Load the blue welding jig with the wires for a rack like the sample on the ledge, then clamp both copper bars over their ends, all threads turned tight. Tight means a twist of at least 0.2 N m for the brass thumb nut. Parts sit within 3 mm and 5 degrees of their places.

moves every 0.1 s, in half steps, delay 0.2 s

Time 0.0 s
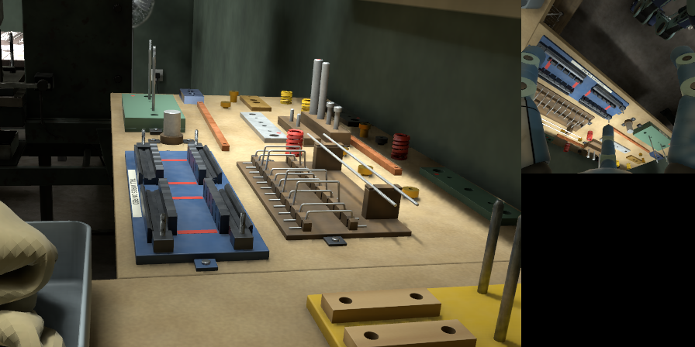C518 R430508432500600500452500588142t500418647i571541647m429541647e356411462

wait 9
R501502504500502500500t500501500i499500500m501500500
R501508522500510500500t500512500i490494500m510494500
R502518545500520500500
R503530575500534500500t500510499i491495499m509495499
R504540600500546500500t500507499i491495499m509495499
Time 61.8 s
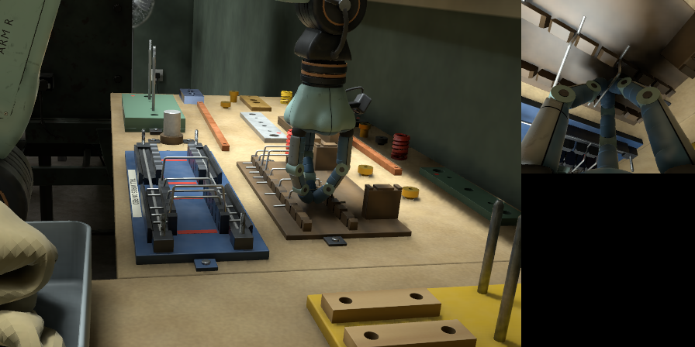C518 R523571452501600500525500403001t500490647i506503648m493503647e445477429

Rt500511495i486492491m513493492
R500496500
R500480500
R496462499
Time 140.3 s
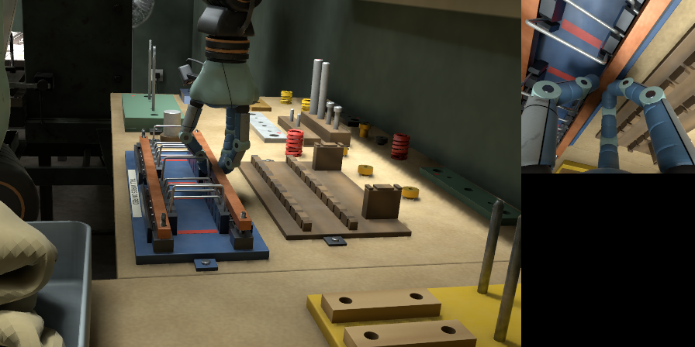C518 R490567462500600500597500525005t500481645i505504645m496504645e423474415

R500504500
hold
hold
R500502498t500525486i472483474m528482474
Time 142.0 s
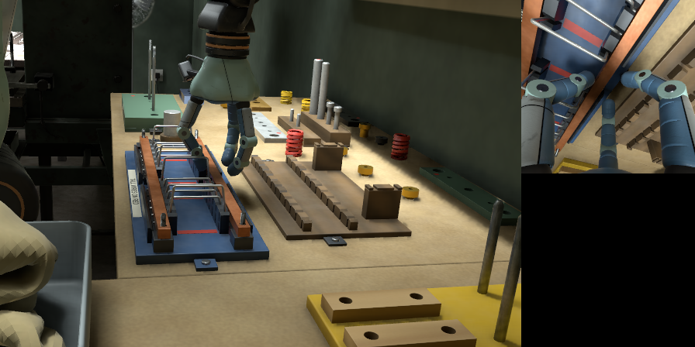C518 R491563463500600501596499528036t500474647i522513646m478513647e423474415

R559482573506464490500
R563488586506466488500
R562490595506470488500
R563492597503472487500
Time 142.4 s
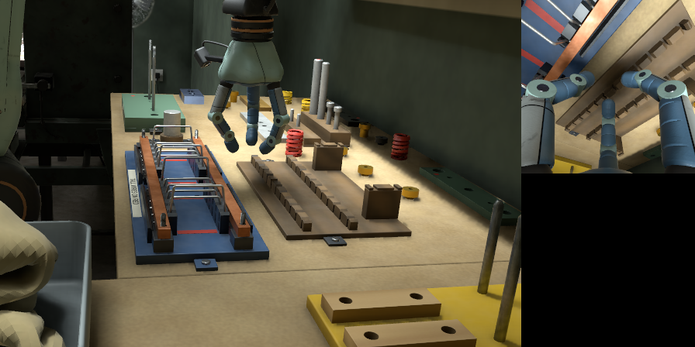C518 R503559477506600505586492551036t500474647i522513646m478513647e434475421

R563494597503472487500
R560498595503472487500
R562502595503472487500
R566512594503468487500
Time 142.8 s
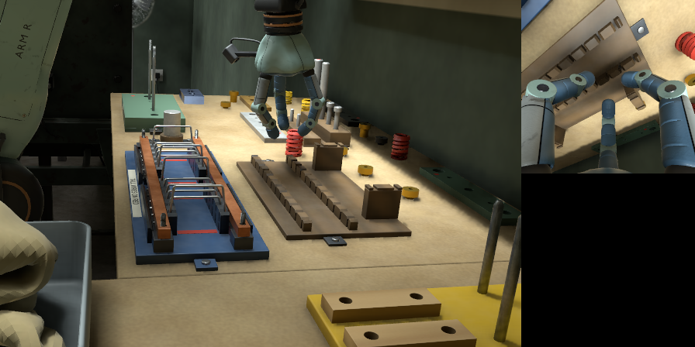C518 R517558498513599509572485568036t500474647i522513646m478513647e448479433

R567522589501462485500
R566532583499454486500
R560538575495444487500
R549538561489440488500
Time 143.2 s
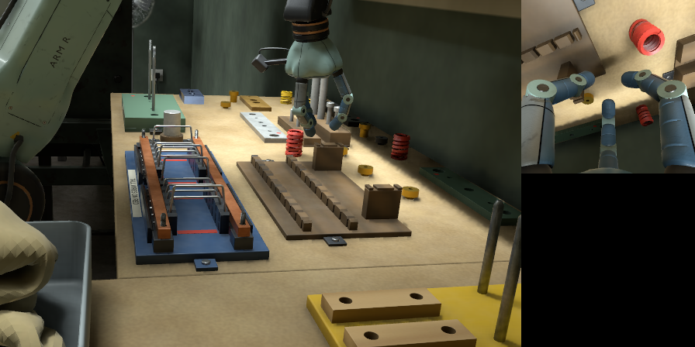C518 R532562518519597513548479586036t500474647i522513646m478513647e461487448

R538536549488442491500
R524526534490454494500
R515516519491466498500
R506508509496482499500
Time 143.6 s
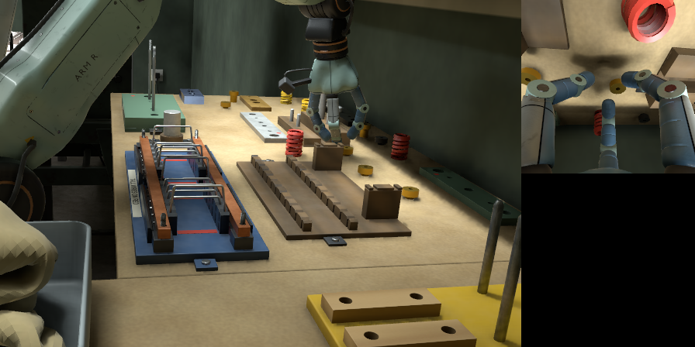C518 R540569529519597513508486599036t500474647i522513646m478513647e469496458

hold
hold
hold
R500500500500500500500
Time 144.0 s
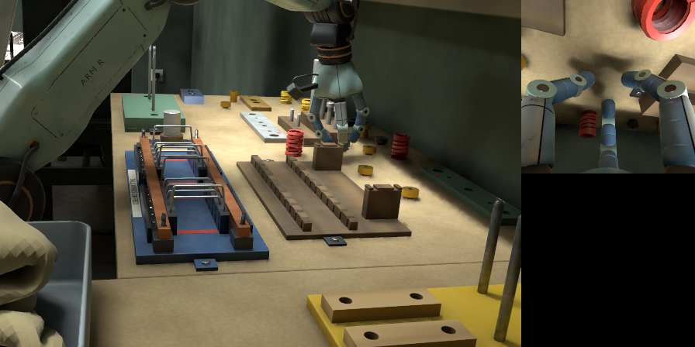C518 R541570530519597512500488599036t500474647i522513646m478513647e470497460

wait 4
R507496505503496493500
R517492511505492487500
R535496521505486485500
R549502528501480485500
R547508526498484492500
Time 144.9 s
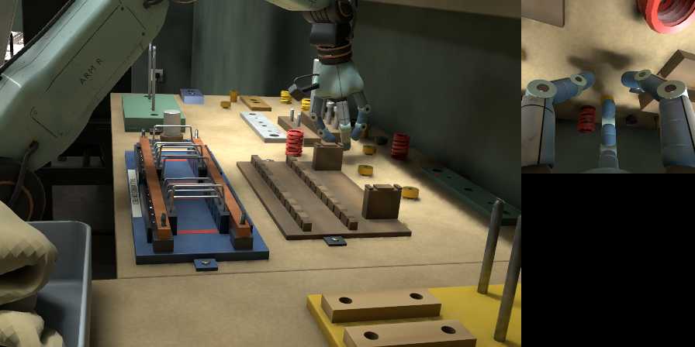C518 R544569532524596515494485599036t500474647i522513646m478513647e471498460

R535508519498490498500
R519506510498494500500
hold
hold
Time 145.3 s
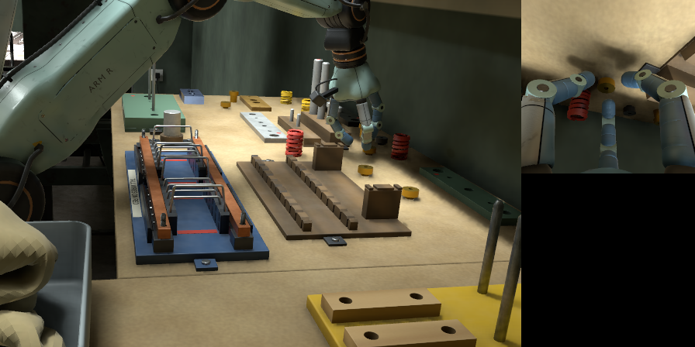C518 R553571537526595517483487598036t500474647i522513646m478513647e476505465

hold
R507500503498500502500
R513504505495500507500
R514510507494506512500
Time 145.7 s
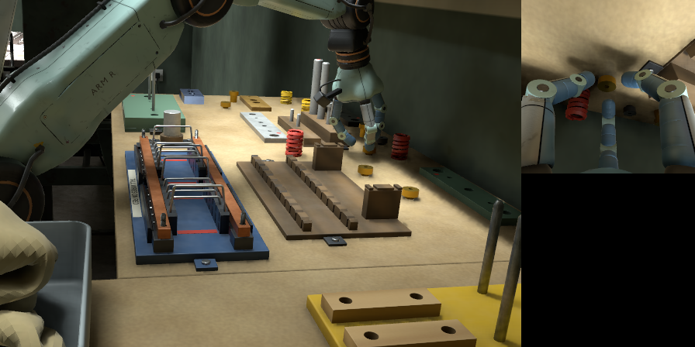C518 R553571537526595517483487598036t500474647i522513646m478513647e476506466

R510512506497512513500
R505512503497512513500
R502512502498508509500
hold
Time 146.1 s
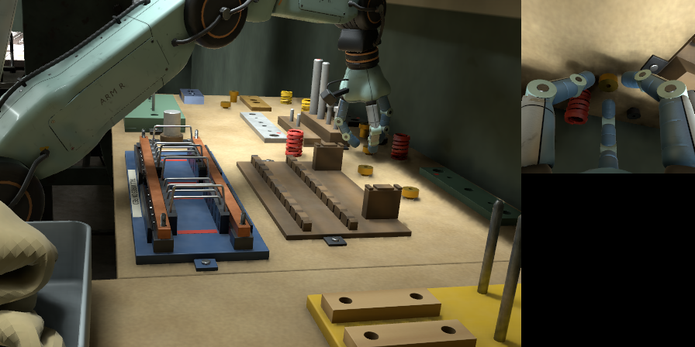C518 R556573538519597513489489599036t500474647i522513646m478513647e482515471

R500502500
hold
hold
Rt500505500i496497500m504497500
hold
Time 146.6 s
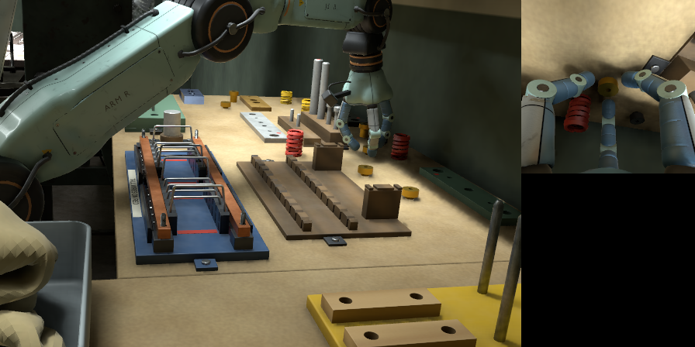C518 R556574538516598512492490599036t500474647i522513646m478513647e482517472

Rt500505500i496497500m504497500
Rt500505500i496498500m505497500
Rt500505500i496498500m505497500
Rt500505500i496498500m505497500
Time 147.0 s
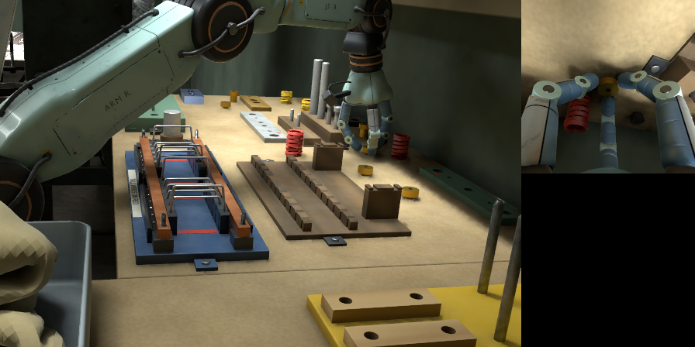C518 R556574538517598512492490599025t500480647i518510647m482510647e482517472

Rt500501499i499499499m502499499
Rt500505497i494497497m507496496
Rt500509495i489494494m512493493
Rt500512495i486492493m515491492
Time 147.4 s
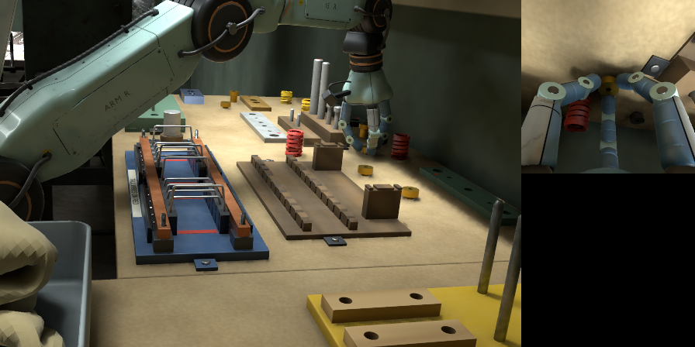C518 R556574538517598512492490599021t500482647i517509647m484510647e482516472

R496494493501502496500m514491492
R489488480503506487500t500509496i489493494m511493494
R481476453508516482500
R472468420513528483500
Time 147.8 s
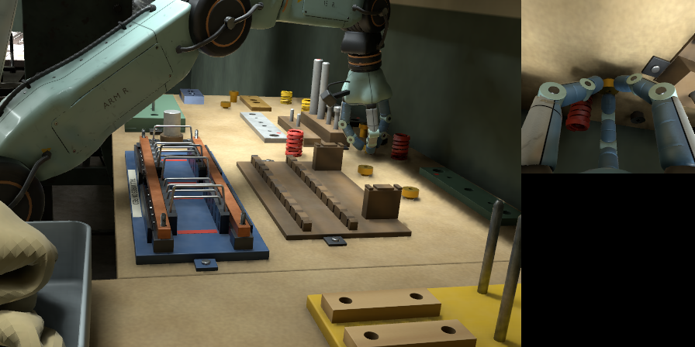C518 R555573537521597512493489599015t500485646i514508645m487508646e479510468

R471464398514540491500
R473462389514546499500
R474460387513550505500
R473460389510550510500
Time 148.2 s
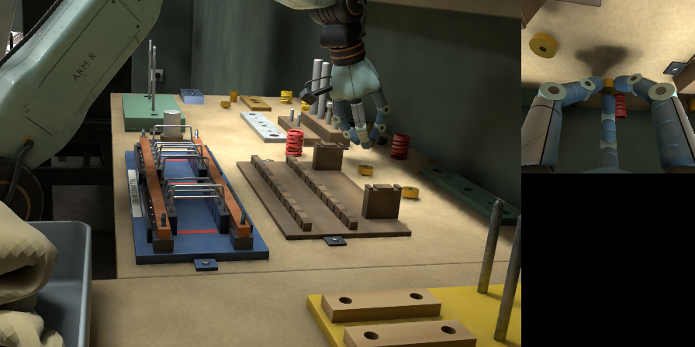C518 R549565516533593515520478596015t500485646i514508645m487508646e466490449

R469464388507552513500
R463472390505550513500
R456482387503548514500
R450488388503546514500
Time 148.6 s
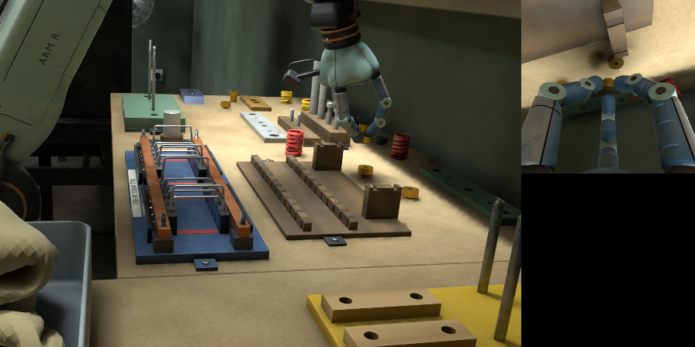C518 R542557492531595510555474579015t500485646i514508645m487508646e454481436

R447494393501544514500
R445496393499542513500
R445498392496542511500
R443498392496542511500
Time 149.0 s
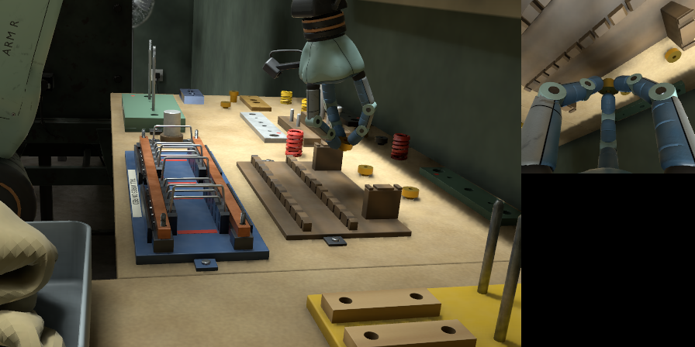C518 R531556468525597503580478556015t500485646i514508645m487508646e440476426

R443500392496540511500
R443500394496540509500
R443500392495542507500
R443500394495542507500
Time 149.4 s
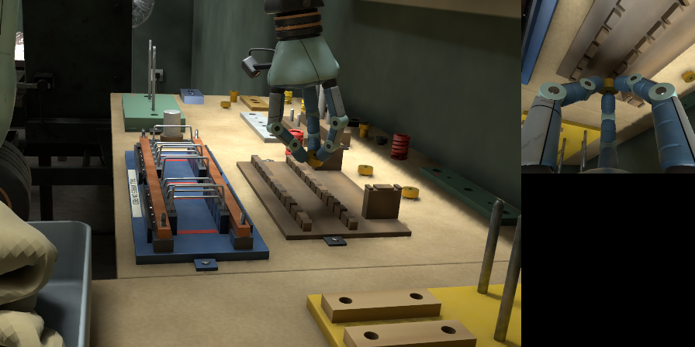C518 R518556443518598495595484528015t500485646i514508645m487508646e425474423

R442502398494542508500
R443504402491542506500
R454508422491534504500
R471512451493522506500
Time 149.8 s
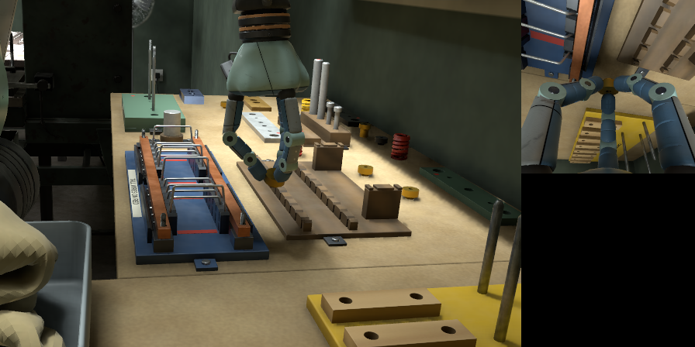C518 R505556421512598487599488498015t500485646i514508645m487508646e413475427

R485512477495512505500
Rt500506497i492493495m510494494
Rt500505498i494494497m508495496
hold
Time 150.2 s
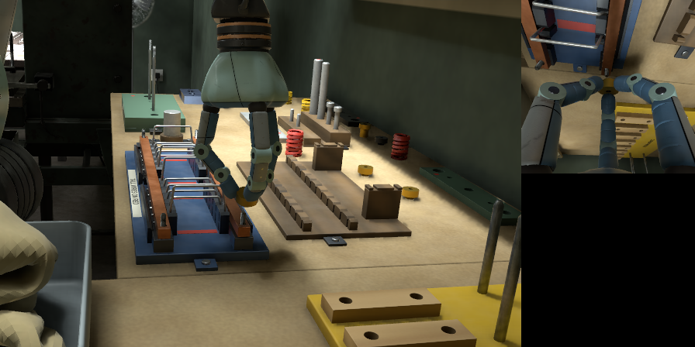C518 R500558414508598482599490487015t500485646i514508645m487508646e411475429

hold
R500500502493496497500m507495496
R498502502486494493500
R497502503484494491500
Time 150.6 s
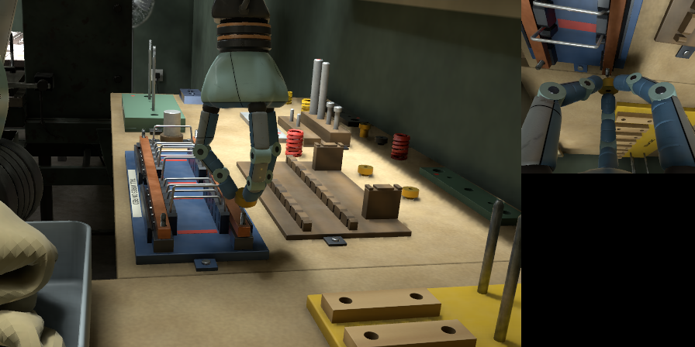C518 R500558414508598480599489489015t500484646i514507646m487508646e411475428

R499500504484494491500
R499502504484494491500
R497502503482494494500
R497502503484494493500
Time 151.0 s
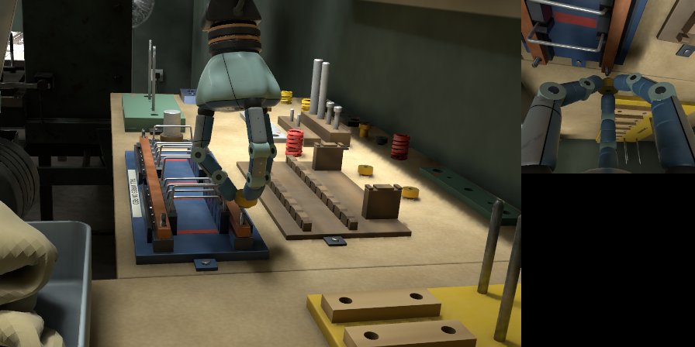C518 R500559415516594469598482495015t500484646i514507646m487508646e408475423

R498502502486494493500
R498500502491496496500
hold
R500500500
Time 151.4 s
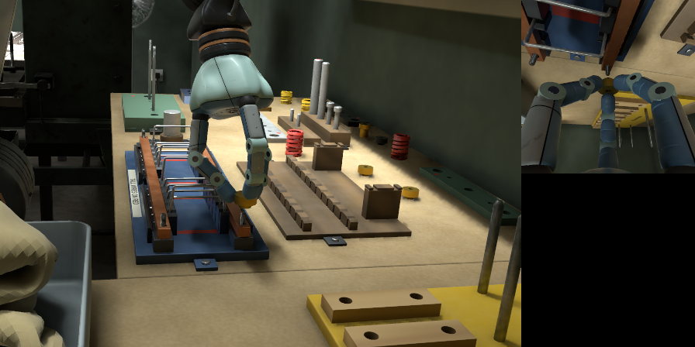C518 R500559415521589460597477501015t500484646i514507646m487508646e407475418

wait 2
R498506500
R498512500
R498514500
R500512500502500500500
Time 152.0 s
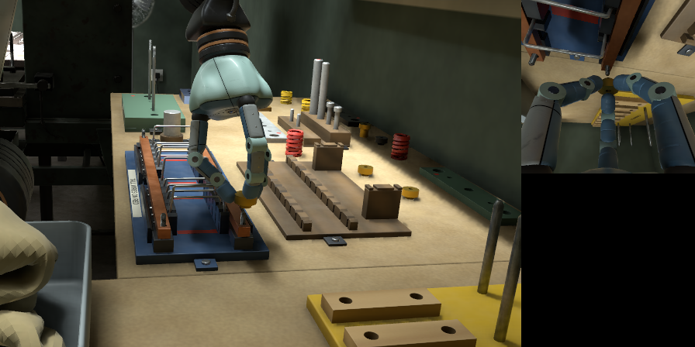C518 R499560415521589460597477501015t500484646i514507646m487508646e407475418

R500514500
R500516500
hold
Rt500507497i492496496m507494496
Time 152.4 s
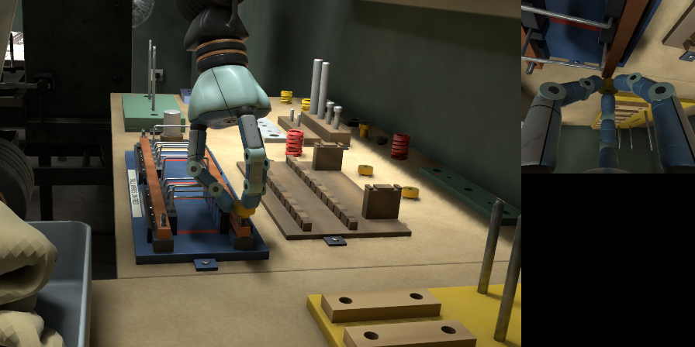C518 R499563415521589461597477501015t500484646i514507646m487508646e408475419

Rt500506497i493496496m506495496
hold
R500502500t500505498i495497497m505496497
Rt500502499i498499499m502499499
Rt500499500i501501500m499501500
Rt500497500i503501500m497502500
Rt500496500i504502500m496502500
hold
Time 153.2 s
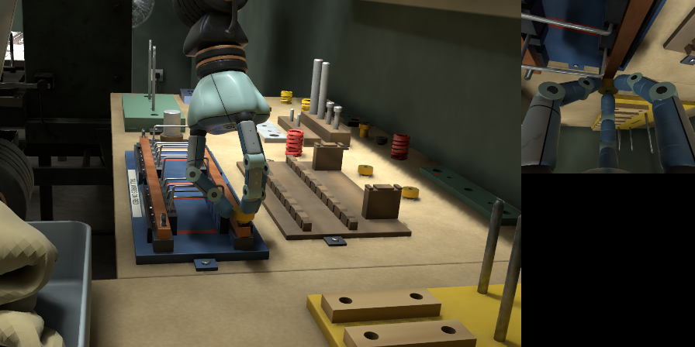C518 R499564415521589461597477501018t500482646i516508645m486508645e408475418

Ri501501500
Rt500499500i501501500m498501500
R500498498502500502500t500499501i501501501m498501501
R501494496514500509500
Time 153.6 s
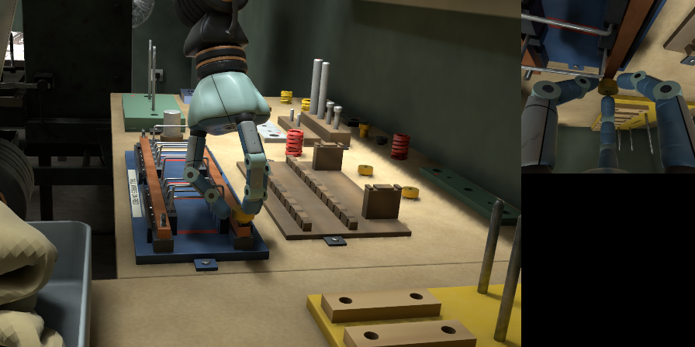C518 R499564415521589461597477501025t500479646i518510646m482510646e408475419

R503490493528500516500t500499500i501501501
R505488493535500519500
R505488493537500520500
R505492493537500518500
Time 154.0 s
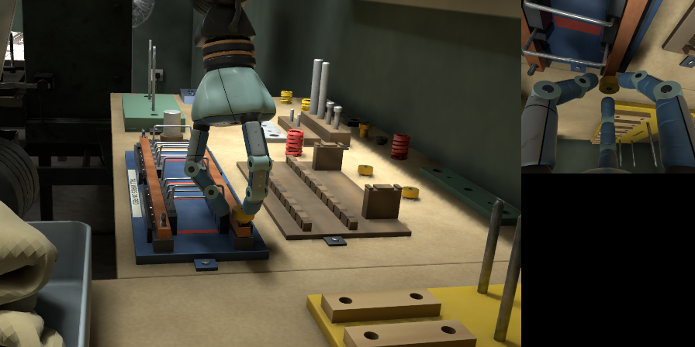C518 R499562415512597477599487497028t500478646i519511647m481511647e409475427

R505498495533492517500
R502500498520450514500
R500500500505406505500
R498500502500386500500
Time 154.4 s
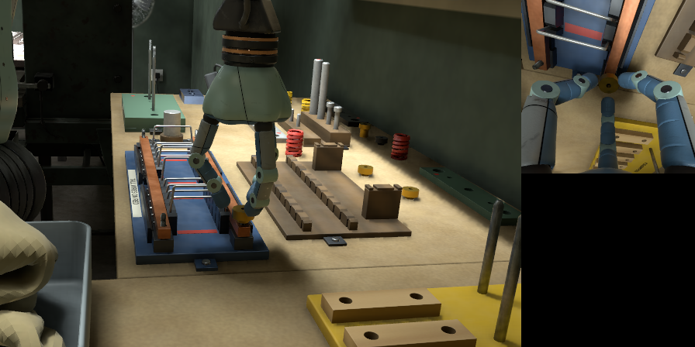C518 R500561414500600500599500511028t500478646i519511647m481511647e418475434

R500500502500384500500
R500500500498384500500
R500500500498384500500
R500500500500384500500
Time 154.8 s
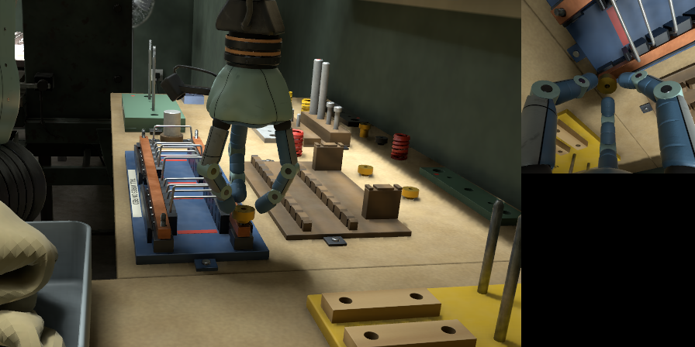C518 R500561414500600500555500583028t500478646i519511647m481511647e419475433

R500502498500384500500
R500506500500382500500
R500512500500384500500
R500514500500384500500
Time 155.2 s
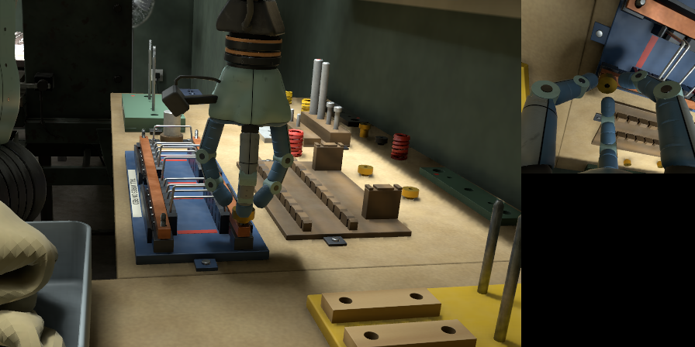C518 R500562414500600500471500596028t500478646i519511647m481511647e419475433

R500514500500392500500
R500510500500432500500
hold
hold
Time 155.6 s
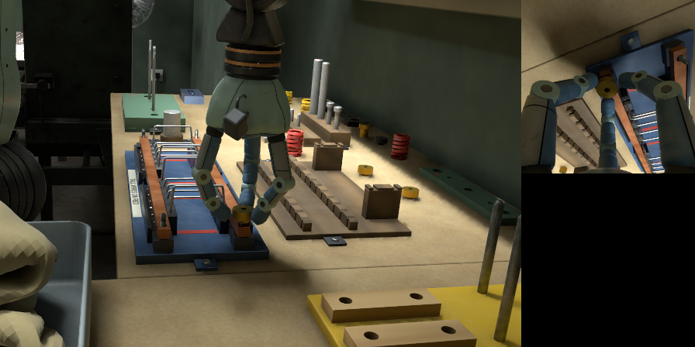C518 R500565414500600500415500552028t500478646i519511647m481511647e420475433

hold
R500500500500500500500t500504500i496498500m504498500
hold
Rt500504500i495498500m505498500
Rt500499500i495498500m505497500
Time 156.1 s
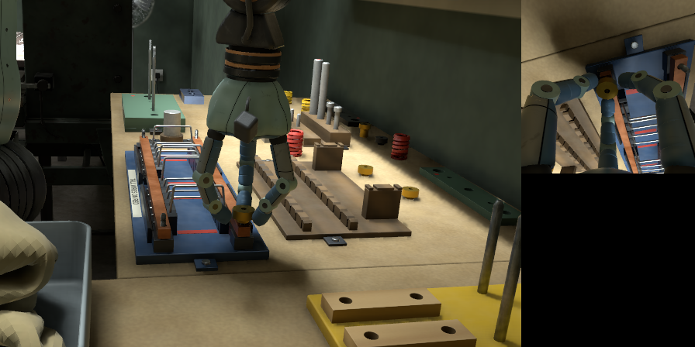C518 R500565414500600500414500550025t500479647i518510647m482510647e420475433

Rt500503499i496498498m504497498
Rt500511495i488493493m512493493
R500500500t500517492i481489488m519489488
Rt500518491i480488487m521488486
R500498500500524500500i480488487
R500498500500568500500m520489487
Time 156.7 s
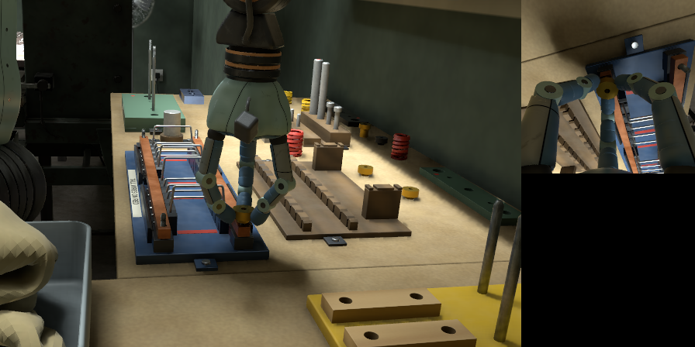C518 R500565414500600500414500551019t500481646i515508646m485508646e420475433

R500498498500598500500
R500498498500606500500t500515493i482489489m518491489
R500498498500608500500t500517492i480488487m520490488
R498498498500610500500
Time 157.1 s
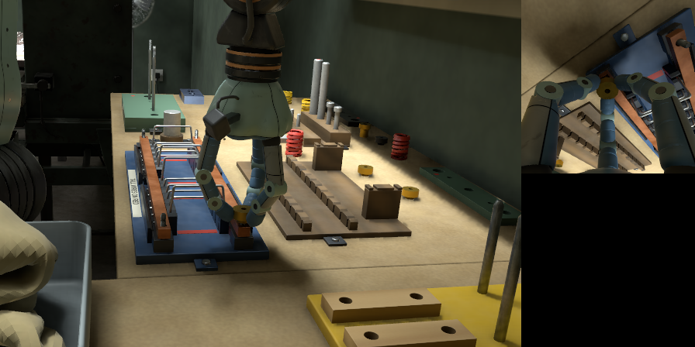C518 R500565414500600500451500587019t500481646i515508646m485508646e420475433

R498498500500610500500
R498498500500608500500t500516492m521489487
R498498500500608500500
R498498500500608500500
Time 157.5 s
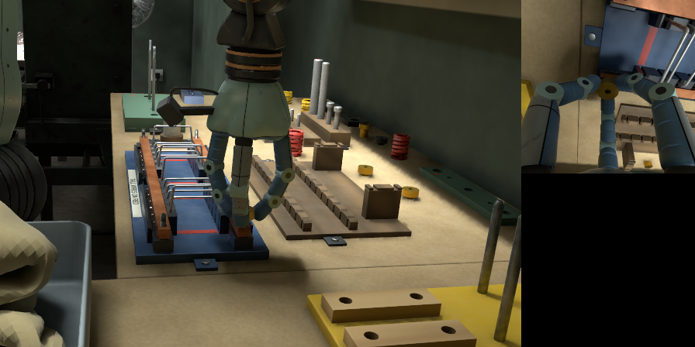C518 R500565414500600500531500595019t500482646i515509646m485508646e420475433

R498498500500608500500
R498498500500608500500
R498498500500608500500
R498498500502608500500
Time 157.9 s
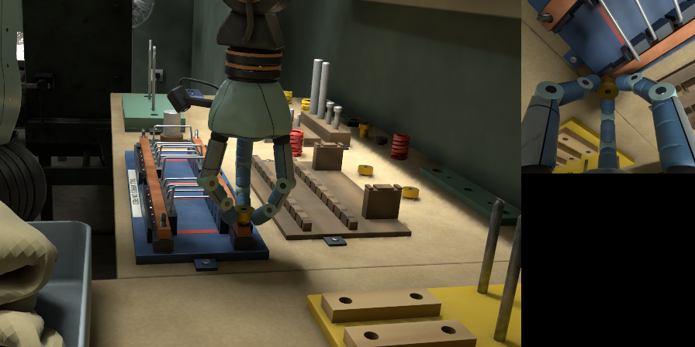C518 R500565414500600500590500543019t500482646i515509646m485508646e420475433

R498498502502608500500
R498498502500608500500
R498500502500606500500
R498500502500606500500
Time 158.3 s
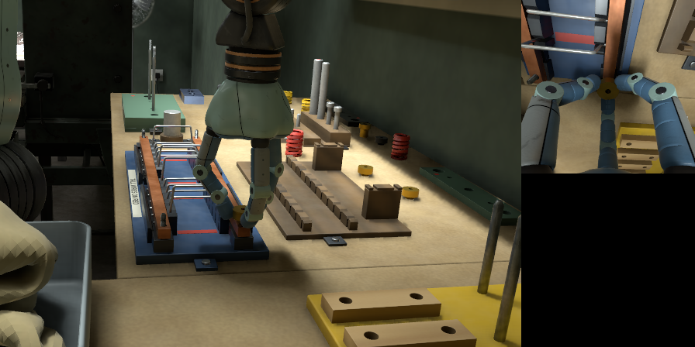C518 R500565414500600500593500462019t500482646i515509646m485508646e420475433

R498498502500608500500
R500498502500606500500
R500500502500606500500
R500500502500608498500
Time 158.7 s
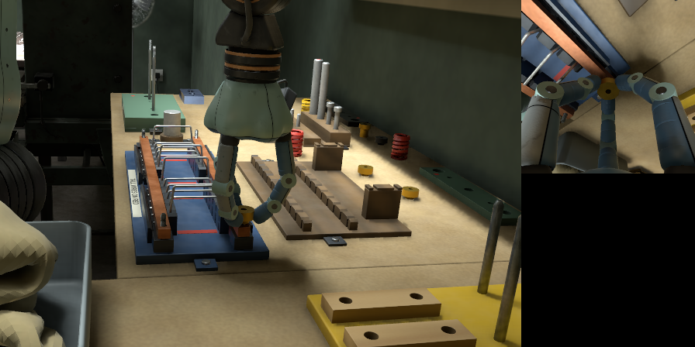C518 R500565414500600500537500407019t500482646i515509646m486509646e420475433

R500498502500606498500
R500498502500608500500i480486486
R500500502500610500500
R500500500500608500500
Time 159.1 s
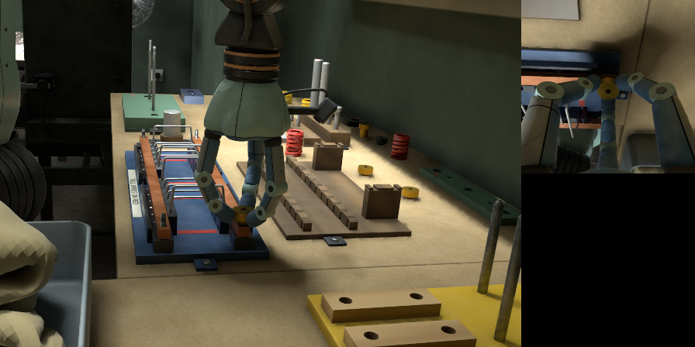C518 R500565414500600500458500409019t500482646i515509646m486509646e420475433

R502498500500606500500
R502498500500608500500
R500500500500582498500
R500500500500540498500
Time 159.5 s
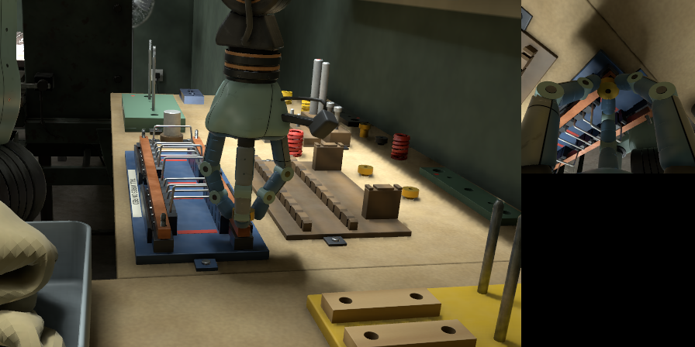C518 R500565414500600500405499469018t500482646i516508646m486509646e420475433

Rt500513494i482489489m516490490
Rt500511496i485491492m513492493
Rt500511495
Rt500506497i492495496m507496496
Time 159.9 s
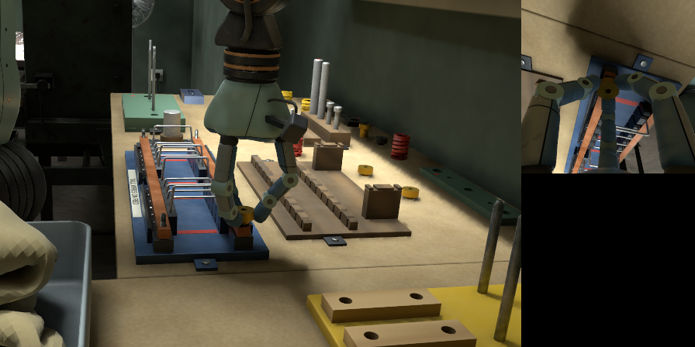C518 R500565414500600500400500497019t500482646i516508646m486508646e419475433

Rt500501500i499500500m501500500
Rt500498500i502501500m499501500
Rt500497500i502501500m498501500
Rt500498499
hold
Rt500501500
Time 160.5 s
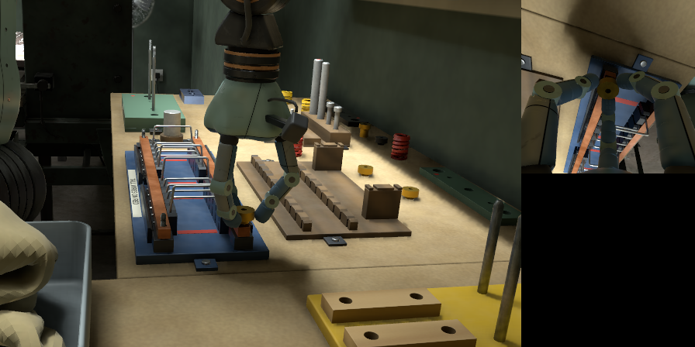C518 R500565414500600500400500496025t500478646i518510647m483510646e419475433

Rt500501500
R500496500500474500500
R500490500500428500500
R500484500500396500500
R500484500500386500500
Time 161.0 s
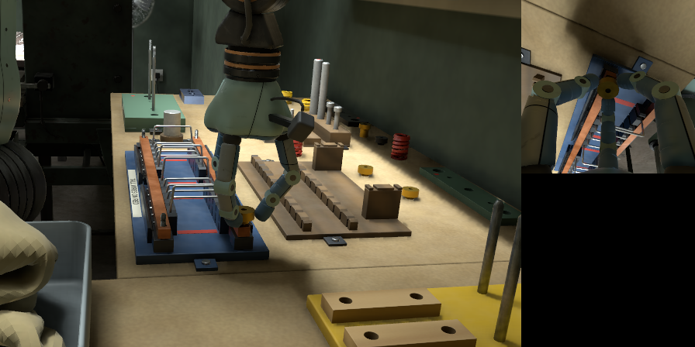C518 R500564414500600500404500471025t500479646i518510647m483510646e419475433

R500490500500384500500
R500496500500384500500t500499500i501501500m498501500
R500498500500386500500
R500500500500384500500
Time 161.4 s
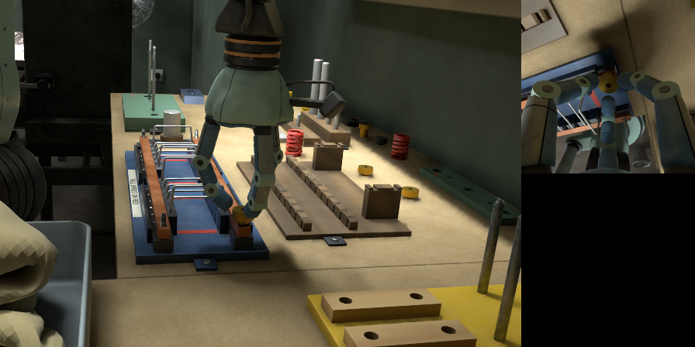C518 R500562414500600500461500408025t500479646i518510647m483510646e419475433

R500500500500384500500
R500500500500384500500t500499501
R500500500500384500500m499500500
R500500500500384500500
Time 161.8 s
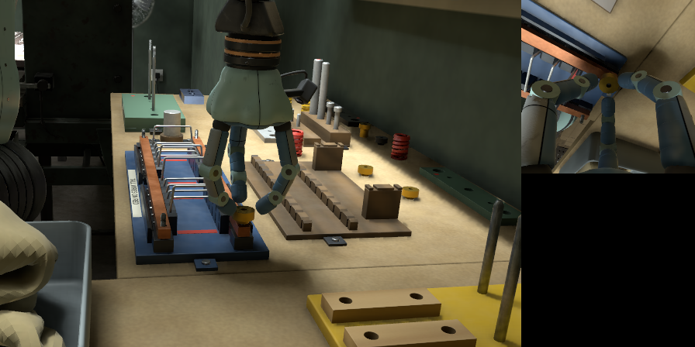C518 R500562414501600500546500411028t500478646i519511647m481511646e419475433

R500500500500384500500
R500500500500384500500
R500500500500384500500
R500500500498384500500
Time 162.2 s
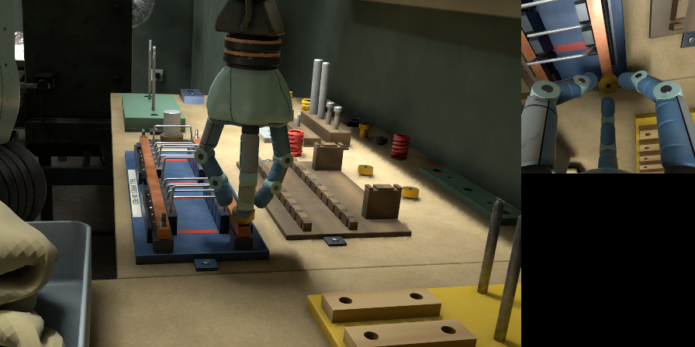C518 R500562414500600501595500468029t500477647i519511647m480511646e419475434

R500500500498384500500
R500500500500384500500
R500500500500384500500
R500500500500384500500
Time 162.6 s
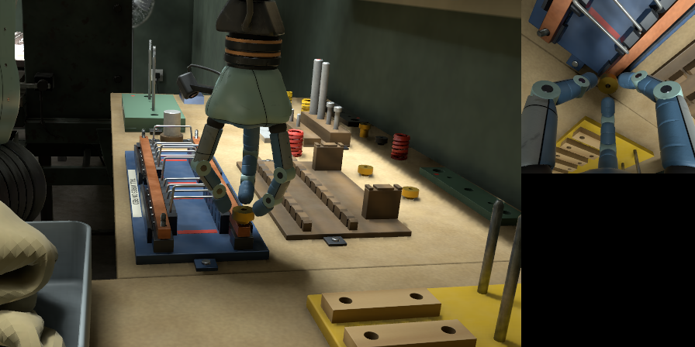C518 R500562414500600500579500562029t500477647i519511647m480511646e419475433

R500500500500384500500
R500500500500384500500
R500502500498384500500
R500508500498384500500
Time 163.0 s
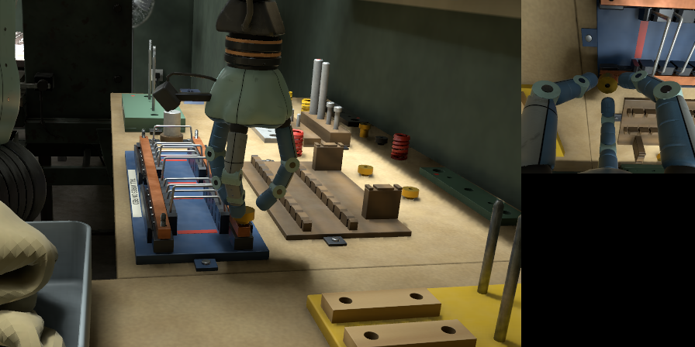C518 R500562414500600500513500599029t500477647i519511647m480511646e419475433

R500514500500384500500
R500516500500386500500
R500512500500412500500
R500504500500458500500
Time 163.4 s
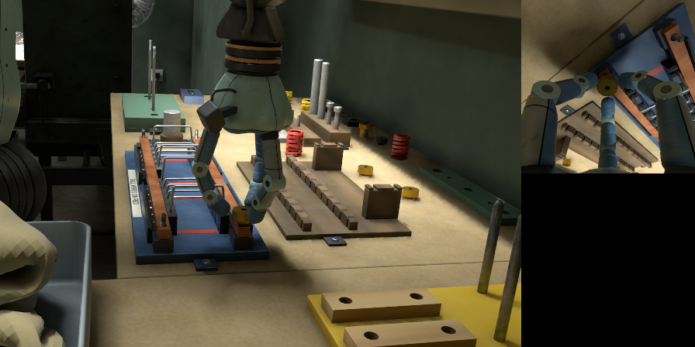C518 R500564414500600500424500565029t500477647i519511647m480511646e420475433

R500500500500488500500
R500500500
hold
Rt500506500i495498500m504498500
